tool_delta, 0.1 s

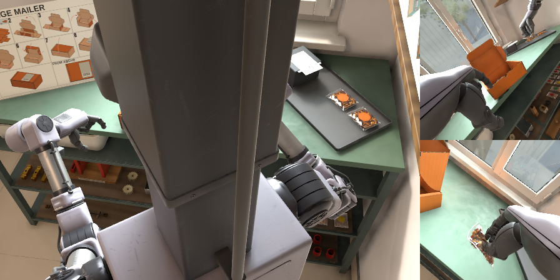R 125 949 932, -9 100 4, 3 -3 100, 5, tips 15 34 124, 21 53 126, 5 54 125, -11 48 121, -29 50 110. L -365 942 833, 27 93 26, -52 37 -77, 45, tips 15 -5 125, 24 -87 126, 5 -43 74, -11 -40 66, -27 -37 60. Base. Camera 1866, -1 76 65, 100 2 0

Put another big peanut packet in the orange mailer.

R547488504501507481498t500501500i500498499m500500499r500500500l500500500 L500500500500500500501t500500500i500501500m500500499r500501500l500500500 B500500500
